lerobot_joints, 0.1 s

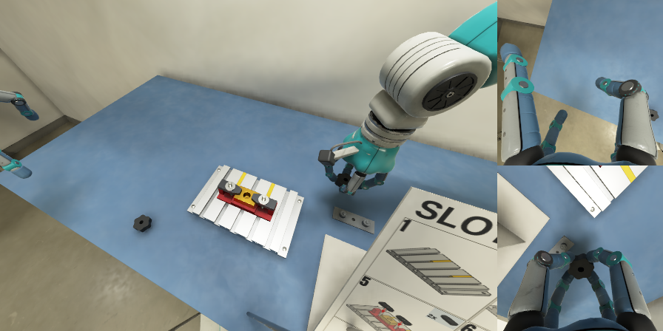R joints 67 50 -105 113 -119 56 -62, 331 -226 99, 0 0 -100, 85 -53 0, 27, tips 0 -19 122, 20 0 122, 0 21 122, -20 0 122. L joints 37 76 -61 124 -142 67 7, 428 372 214, 48 11 -87, 45 -88 14, 61, tips 0 37 123, 92 0 112, 0 -37 123, -96 0 109. Torso joints 643. Base. Head -6 52. Camera 151 -8 410, 61 -6 -79, -10 -99 0
{"right_j1.pos": 66.6, "right_j2.pos": 50.5, "right_j3.pos": -105.1, "right_j4.pos": 112.7, "right_j5.pos": -118.8, "right_j6.pos": 56.4, "right_j7.pos": -62.2, "right_grip.pos": 22, "right_thumb_x.pos": 0.0, "right_thumb_y.pos": -19.2, "right_thumb_z.pos": 122.2, "right_index_x.pos": 20.5, "right_index_y.pos": 0.0, "right_index_z.pos": 122.4, "right_middle_x.pos": 0.0, "right_middle_y.pos": 21.5, "right_middle_z.pos": 122.3, "right_ring_x.pos": -20.0, "right_ring_y.pos": 0.0, "right_ring_z.pos": 122.0, "left_j1.pos": 37.1, "left_j2.pos": 76.2, "left_j3.pos": -60.9, "left_j4.pos": 124.3, "left_j5.pos": -142.1, "left_j6.pos": 66.5, "left_j7.pos": 7.0, "left_grip.pos": 48, "left_thumb_x.pos": 0.0, "left_thumb_y.pos": 37.1, "left_thumb_z.pos": 122.8, "left_index_x.pos": 92.2, "left_index_y.pos": 0.0, "left_index_z.pos": 112.1, "left_middle_x.pos": 0.0, "left_middle_y.pos": -37.4, "left_middle_z.pos": 123.3, "left_ring_x.pos": -95.7, "left_ring_y.pos": 0.0, "left_ring_z.pos": 109.1, "t1.pos": 642.7, "forward.pos": 0.0, "left.pos": 0.0, "turn_left.pos": 0.0, "pan.pos": -5.9, "tilt.pos": 52.0}

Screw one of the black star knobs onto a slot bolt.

{"right_j1.pos": 70.3, "right_j2.pos": 45.4, "right_j3.pos": -107.7, "right_j4.pos": 111.2, "right_j5.pos": -117.2, "right_j6.pos": 55.5, "right_j7.pos": -76.2, "right_grip.pos": 10, "right_thumb_x.pos": 0.0, "right_thumb_y.pos": -5.6, "right_thumb_z.pos": 115.5, "right_index_x.pos": -0.5, "right_index_y.pos": 3.0, "right_index_z.pos": 111.4, "right_middle_x.pos": 0.0, "right_middle_y.pos": -1.4, "right_middle_z.pos": 110.3, "right_ring_x.pos": 0.0, "right_ring_y.pos": 3.0, "right_ring_z.pos": 112.0, "left_j1.pos": 37.0, "left_j2.pos": 76.2, "left_j3.pos": -60.9, "left_j4.pos": 124.2, "left_j5.pos": -142.1, "left_j6.pos": 66.5, "left_j7.pos": 7.0, "left_grip.pos": 49, "left_thumb_x.pos": 0.0, "left_thumb_y.pos": 37.3, "left_thumb_z.pos": 122.9, "left_index_x.pos": 95.5, "left_index_y.pos": 0.0, "left_index_z.pos": 108.9, "left_middle_x.pos": 0.0, "left_middle_y.pos": -38.1, "left_middle_z.pos": 123.4, "left_ring_x.pos": -95.8, "left_ring_y.pos": 0.0, "left_ring_z.pos": 109.1, "t1.pos": 643.2, "forward.pos": 0.0, "left.pos": 0.0, "turn_left.pos": 0.0, "pan.pos": -5.9, "tilt.pos": 52.0}
